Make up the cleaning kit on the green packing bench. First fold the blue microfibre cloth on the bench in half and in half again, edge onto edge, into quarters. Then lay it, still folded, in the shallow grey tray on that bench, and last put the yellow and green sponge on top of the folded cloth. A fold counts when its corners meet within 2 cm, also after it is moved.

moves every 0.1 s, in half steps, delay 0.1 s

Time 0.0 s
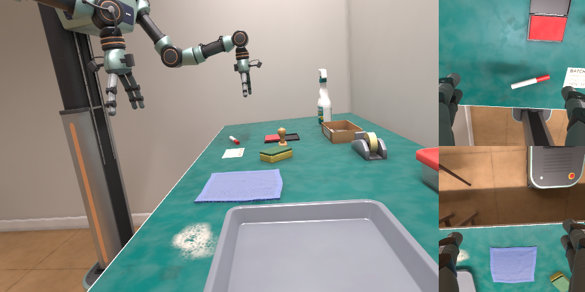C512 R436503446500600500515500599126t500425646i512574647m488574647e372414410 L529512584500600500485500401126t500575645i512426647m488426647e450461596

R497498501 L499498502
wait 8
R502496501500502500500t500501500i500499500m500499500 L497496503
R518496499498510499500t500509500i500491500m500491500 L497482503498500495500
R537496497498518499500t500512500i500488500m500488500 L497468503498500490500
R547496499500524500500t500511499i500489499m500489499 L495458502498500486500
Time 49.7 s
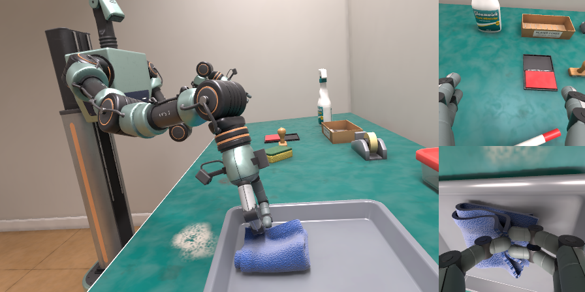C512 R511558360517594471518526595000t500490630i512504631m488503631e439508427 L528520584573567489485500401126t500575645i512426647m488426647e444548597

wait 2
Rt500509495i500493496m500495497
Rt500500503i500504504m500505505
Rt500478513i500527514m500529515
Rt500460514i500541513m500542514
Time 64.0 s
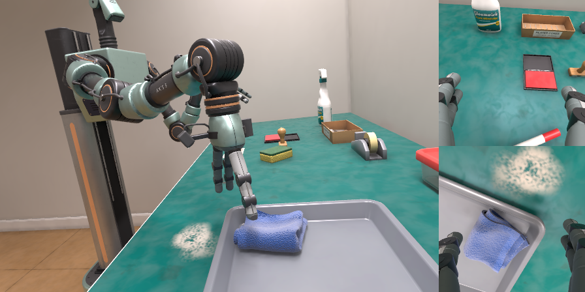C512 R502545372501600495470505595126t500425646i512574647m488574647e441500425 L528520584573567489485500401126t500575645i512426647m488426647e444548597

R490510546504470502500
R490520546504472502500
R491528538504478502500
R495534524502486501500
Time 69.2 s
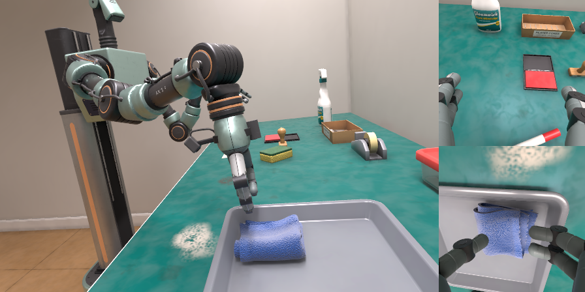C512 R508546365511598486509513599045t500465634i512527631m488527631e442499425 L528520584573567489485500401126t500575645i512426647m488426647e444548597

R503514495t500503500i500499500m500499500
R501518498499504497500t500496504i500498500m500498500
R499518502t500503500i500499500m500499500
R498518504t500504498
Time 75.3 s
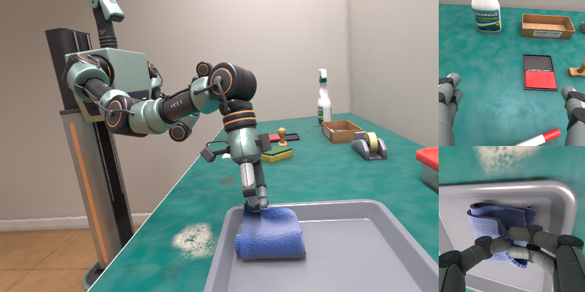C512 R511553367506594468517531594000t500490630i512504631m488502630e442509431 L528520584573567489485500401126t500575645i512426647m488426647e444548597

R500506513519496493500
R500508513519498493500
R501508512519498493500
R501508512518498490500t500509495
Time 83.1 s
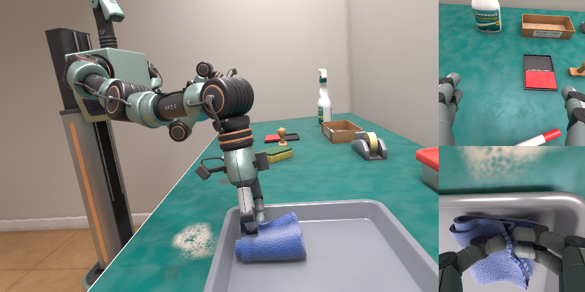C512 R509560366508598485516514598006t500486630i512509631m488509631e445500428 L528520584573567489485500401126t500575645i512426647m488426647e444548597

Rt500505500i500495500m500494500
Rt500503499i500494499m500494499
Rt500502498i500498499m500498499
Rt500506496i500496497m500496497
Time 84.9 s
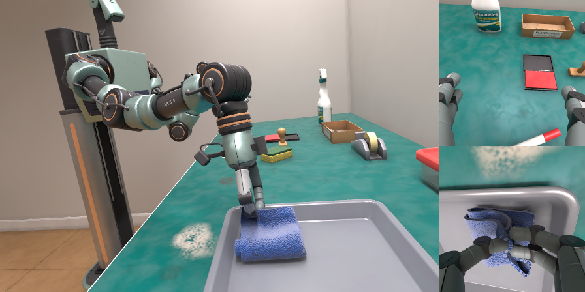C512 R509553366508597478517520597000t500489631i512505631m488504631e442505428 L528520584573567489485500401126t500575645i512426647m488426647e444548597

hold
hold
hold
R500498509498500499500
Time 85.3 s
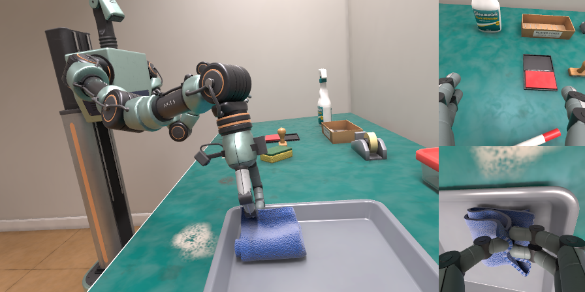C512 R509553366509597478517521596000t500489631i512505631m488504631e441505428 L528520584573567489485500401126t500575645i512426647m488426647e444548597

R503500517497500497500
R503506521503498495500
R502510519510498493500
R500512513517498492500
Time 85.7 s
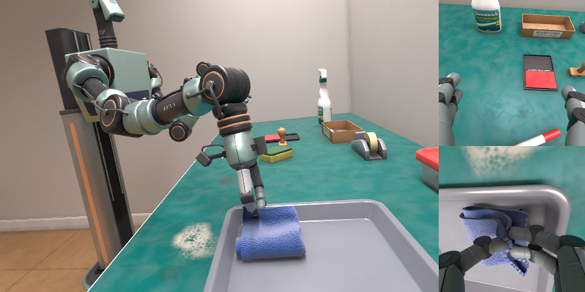C512 R510555369511597478516520597000t500489631i512505631m488504631e440508428 L528520584573567489485500401126t500575645i512426647m488426647e444548597

R502510510519498491500
R499506506514498493500
hold
hold
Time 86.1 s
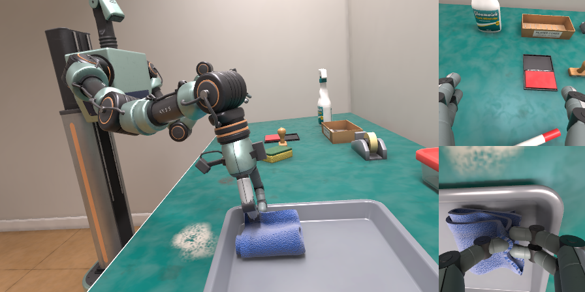C512 R511557371516598489516509598000t500489630i512505631m488504631e439507427 L528520584573567489485500401126t500575645i512426647m488426647e444548597

hold
Rt500507495i500495496m500495497
Rt500500497i500503498m500504498
Rt500492499i500512499m500513499
Rt500489500i500515500m500516500
Rt500490501i500513501m500513501
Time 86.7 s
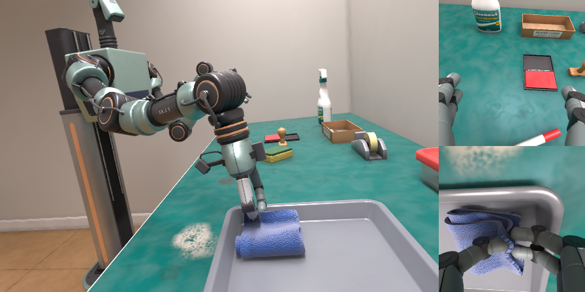C512 R511557371516598489516509598005t500487629i512509630m488509630e439507427 L528520584573567489485500401126t500575645i512426647m488426647e444548597

Rt500495500i500507500
Ri500502500
Rm500501500
hold
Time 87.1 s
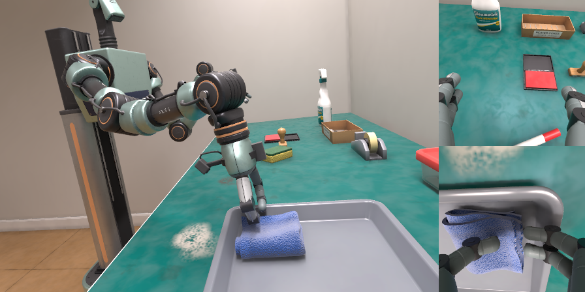C512 R511557371516598489516509598027t500477629i512521630m488521631e439507427 L528520584573567489485500401126t500575645i512426647m488426647e444548597

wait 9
R499492506502500501500
R500486509504500500500
R499476511504500500500
R498470510504500502500
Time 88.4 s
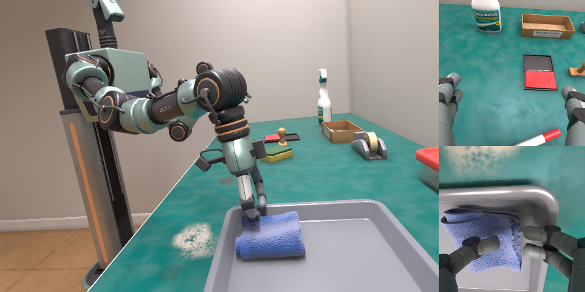C512 R511556372516598491516507598027t500477629i512521630m488521631e440506427 L528520584573567489485500401126t500575645i512426647m488426647e444548597

R498466508501500503500
R497468503
R496468498497500501500
R496470494496502500500
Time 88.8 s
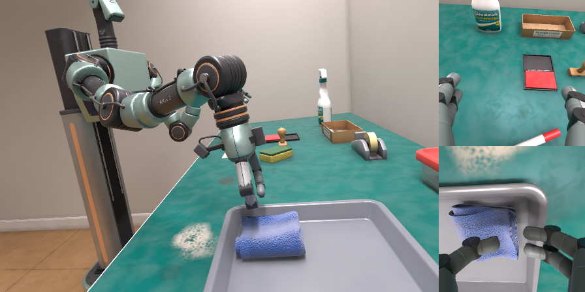C512 R511550372514599492516506599027t500477629i512521630m488521631e441504427 L528520584573567489485500401126t500575645i512426647m488426647e444548597

R495476496496502500500
R496486498497500501500
hold
hold
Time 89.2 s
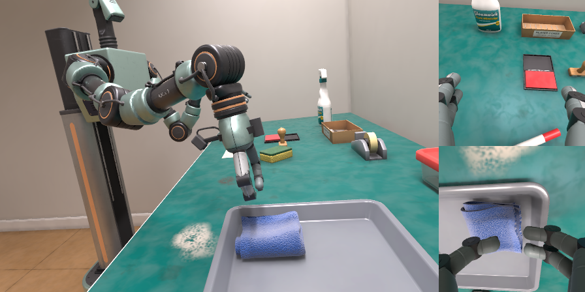C512 R510546371514598489516508598027t500477629i512521630m488521631e441503426 L528520584573567489485500401126t500575645i512426647m488426647e444548597

hold
R504492526501496498500t500492500i500509500m500508500
R509486553503490499500t500487504i500517508m500517508
R515482577503486499500t500484512i500519514m500518514
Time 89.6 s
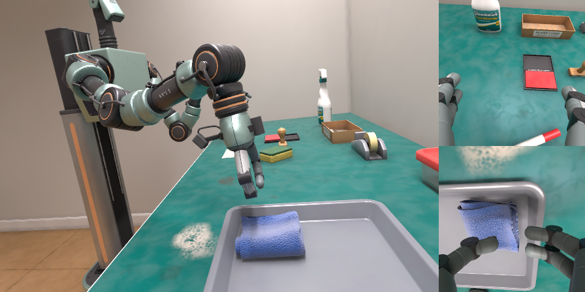C512 R511546374515598490514508599035t500473630i512525631m488525631e440504426 L528520584573567489485500401126t500575645i512426647m488426647e444548597

R519478592503482499500t500479515i500521514m500521514
R525476608505480498500m500513508
R525472617506476496500i500508503m500508503
R526472624507476494500
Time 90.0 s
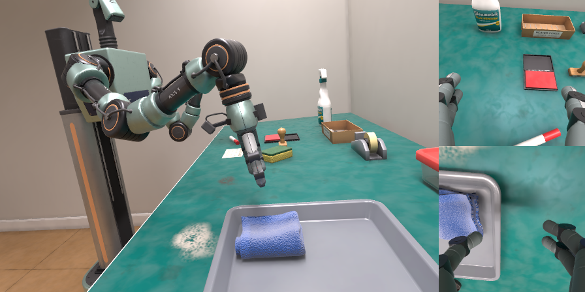C512 R516542393517598494502506600081t500451645i512549646m488549647e440511430 L528520584573567489485500401126t500575645i512426647m488426647e444548597

R525472624505476494500
R528472625506476492500t500499500
R526476624507476490500
R526484624508476488500t500499500
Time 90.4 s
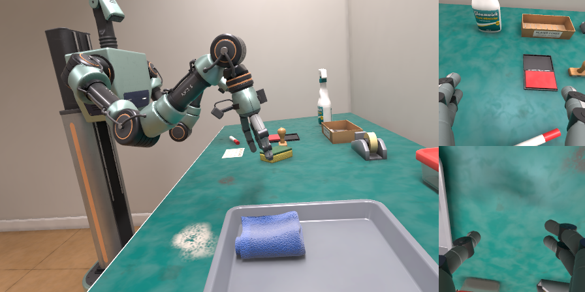C512 R522536418522597501485503599084t500449646i512550647m488550647e443518438 L528520584573567489485500401126t500575645i512426647m488426647e444548597

R527492627506474487500
R527500623505476489500
R527504627504476491500
R527506623503476493500
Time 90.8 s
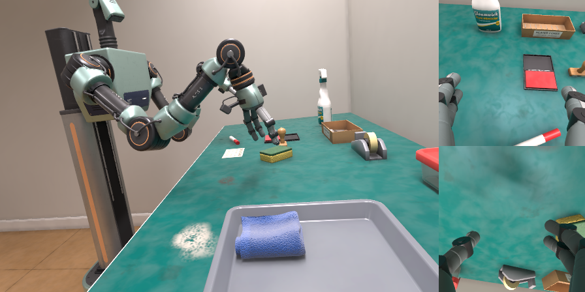C512 R528536444529595509468501595085t500449646i512550647m488550647e446524450 L528520584573567489485500401126t500575645i512426647m488426647e444548597

R528508625503476495500
R529508623501476498500
R526508620500476500500
R524514606499480502500
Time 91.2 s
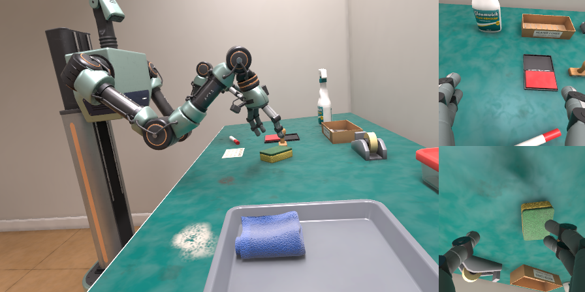C512 R534537469530594515452501588085t500449646i512550647m488550647e452528469 L528520584573567489485500401126t500575645i512426647m488426647e444548597

R521524583499484502500
R514536551499490502500
R508540521499496502500
R501528503499500502500
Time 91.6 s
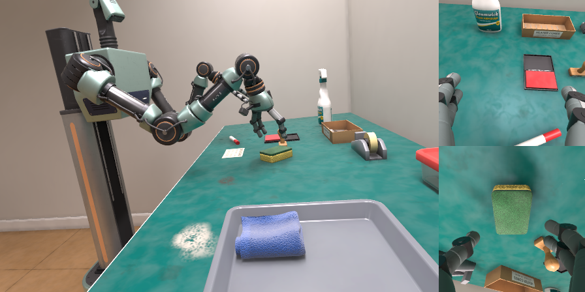C512 R538543484527595517444501583085t500449646i512551647m488550647e454527483 L528520584573567489485500401126t500575645i512426647m488426647e444548597

hold
hold
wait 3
R499500497
hold
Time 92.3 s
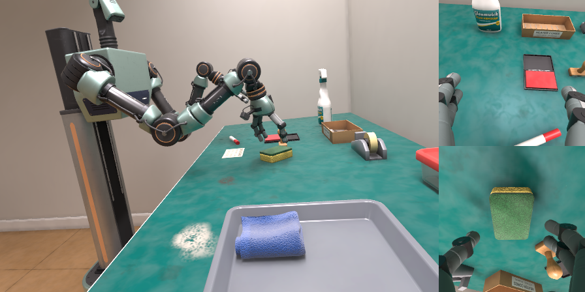C512 R539546484526595517444501583085t500449646i512551647m488550647e454528483 L528520584573567489485500401126t500575645i512426647m488426647e444548597

hold
hold
R499516502500502500500
R501534503502504501500
R500546504502504501500
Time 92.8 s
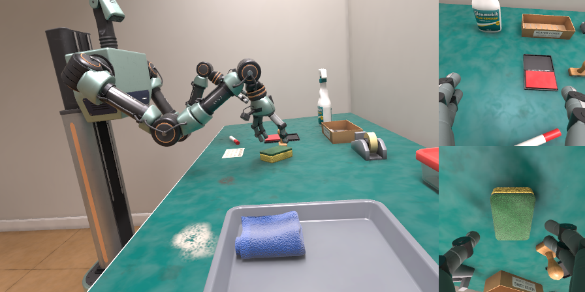C512 R539547484526595517445501583085t500449646i512551647m488550647e453528483 L528520584573567489485500401126t500575645i512426647m488426647e444548597

R501544503500504500500
R500540504500504500500
R501530503500504500500
R499514502
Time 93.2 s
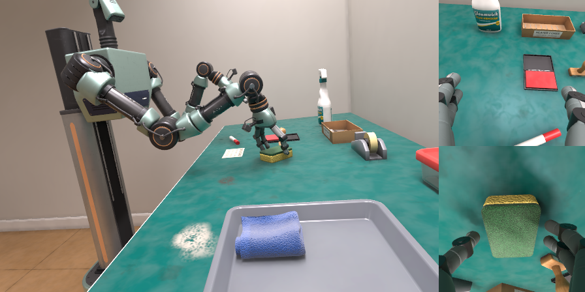C512 R539557485526595517447500585085t500449646i512551647m488550647e451531484 L528520584573567489485500401126t500575645i512426647m488426647e444548597

hold
hold
R498498499
Rt500504500i500496500m500497500
Rt500511494i500488493m500489493
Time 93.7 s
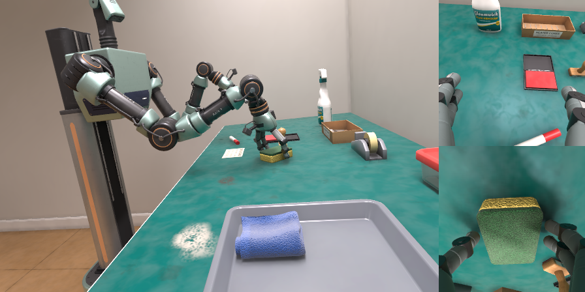C512 R539559485526595516448500585085t500449646i512550647m488550647e450531484 L528520584573567489485500401126t500575645i512426647m488426647e444548597

Rt500511492i500488492m500489492
Rt500508492i500487485m500487486
Rt500508491i500489489m500488489
Rt500510495i500500501m500500501
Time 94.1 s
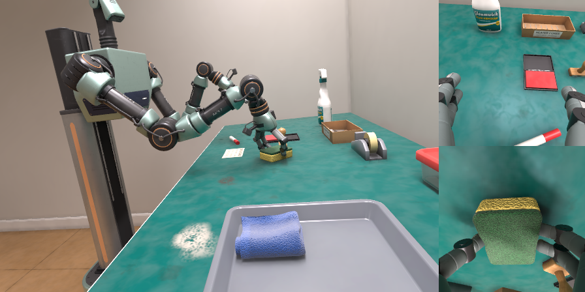C512 R539559485526595516448500585058t500460638i512535635m488535635e450531484 L528520584573567489485500401126t500575645i512426647m488426647e444548597

Rt500506499i500500503m500500503
Rt500506500i500497501m500498501
Rm500494498
hold
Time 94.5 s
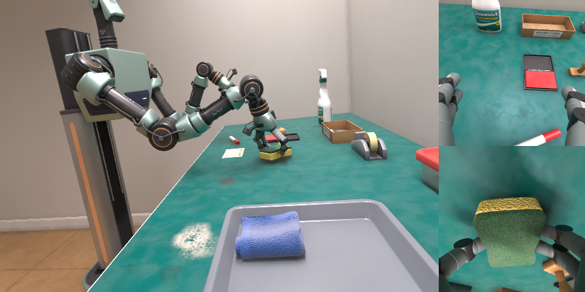C512 R539559485526595516448500585052t500465635i512535636m488534636e450531484 L528520584573567489485500401126t500575645i512426647m488426647e444548597

Rt500504499i500495499
Ri500496499m500497499
Rt500504498i500496498
R497492501m500497498
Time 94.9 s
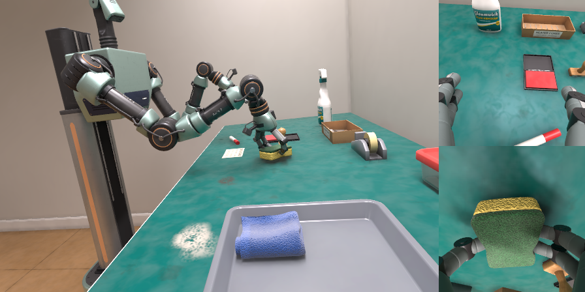C512 R539559485526595516448500585050t500466635i512533635m488532635e450531484 L528520584573567489485500401126t500575645i512426647m488426647e444548597

R497466501t500504498
R498436495t500504498i500497498m500497498
R493420472500504500500
R487422443500510500500t500504498i500496498m500497498
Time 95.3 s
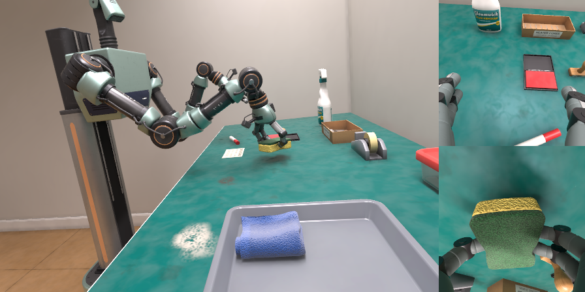C512 R539551484526595516448500585048t500467633i512532634m488531634e452530484 L528520584573567489485500401126t500575645i512426647m488426647e444548597

R477444410500516500500
R472464384499520502500t500504498i500496498
R470478374499520502500m500497498
R470478374499520502500t500504498
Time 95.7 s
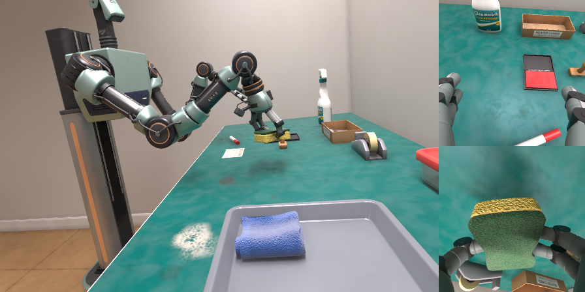C512 R535541465527595513458500591046t500467632i512531632m488530632e453527471 L528520584573567489485500401126t500575645i512426647m488426647e444548597

R470480374499522502500i500497498
R470478374500522500500t500505496i500496497m500497497
R470480374500522500500t500505497m500497498
R470482374500522500500t500505497i500495498m500496498
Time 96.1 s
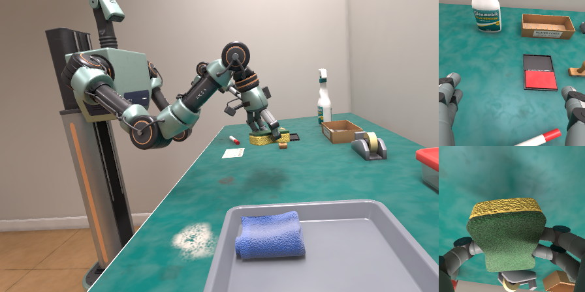C512 R529537439528596508473500596044t500468630i512530631m488529630e448524452 L528520584573567489485500401126t500575645i512426647m488426647e444548597

R470488374498522499500t500507498i500494499m500495499
R472496375498522499500
R470500374498522499500
R470502374498522499500m500496499
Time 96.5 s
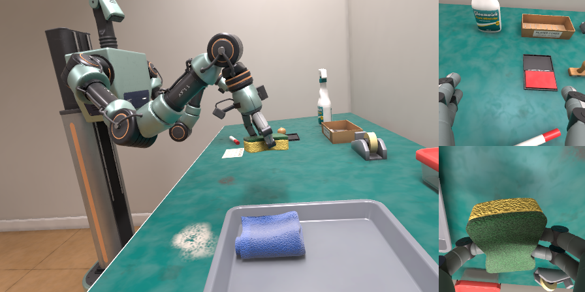C512 R523535412529596504488500599040t500471629i512528630m488528630e441518436 L528520584573567489485500401126t500575645i512426647m488426647e444548597

R470502374498522499500t500504499
R470504374499522497500t500503499i500497499m500497500
R469504376499522497500
R469506380499520497500t500502499i500498500m500498500
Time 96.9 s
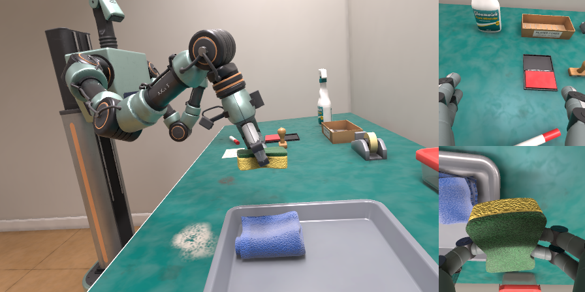C512 R517537386530595499503500600040t500471630i512528630m488528630e436510426 L528520584573567489485500401126t500575645i512426647m488426647e444548597

R476520394499518497500
R483538417498514499500m500499500
R494554455498508499500t500502500
R500558485i500498499
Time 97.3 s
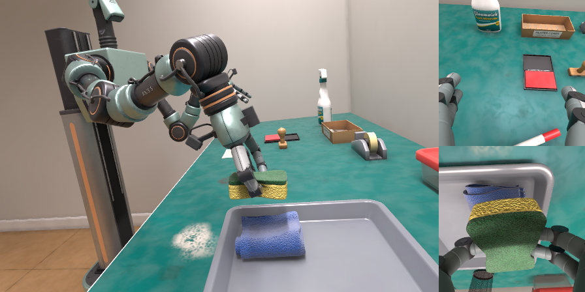C512 R513542366531595496515499599042t500469630i512529631m488528631e437500422 L528520584573567489485500401126t500575645i512426647m488426647e444548597

R504552502
R501536503t500503499
R499518502t500504498i500496499m500497499
Rt500507497i500494498m500495498
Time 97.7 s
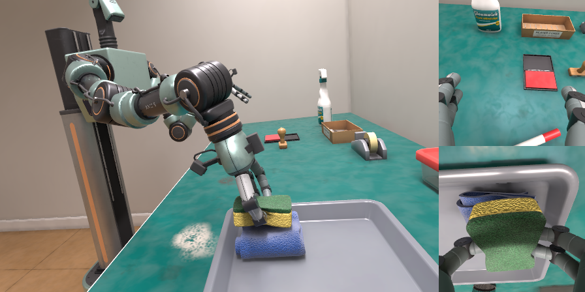C512 R513552365531595496515500599043t500469630i512529631m488529631e438501423 L528520584573567489485500401126t500575645i512426647m488426647e444548597

Rt500508497m500494498
R498496504t500506498
Ri500496499m500497499
Rt500503499i500497499
R497496505t500502500m500499500
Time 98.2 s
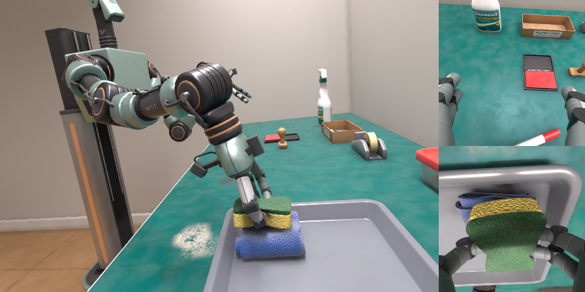C512 R513553365531595495515500599039t500471629i512528630m488527630e438501423 L528520584573567489485500401126t500575645i512426647m488426647e444548597

R499494506i500498500
Rt500502499
R498496504
Ri500498499
